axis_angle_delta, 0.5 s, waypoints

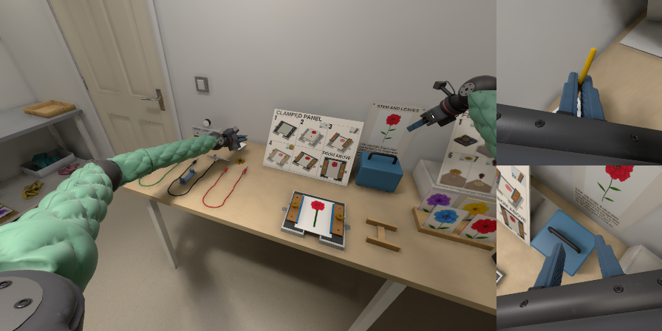R 1097 -228 308, 47 38 -80, 77 -62 16, 40. L 1070 498 105, 91 -30 -30, -42 -56 -71, 6. Base. Head 25 35. Camera 146 39 659, 74 35 -58, 42 -91 0

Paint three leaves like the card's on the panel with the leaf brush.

right position: 0.0 0.0 0.0
left position: -0.7 -0.8 3.0; rotation: -0.40 0.32 -0.86 1.0; gripper: 0.0
base: 0.0 0.0 0.0
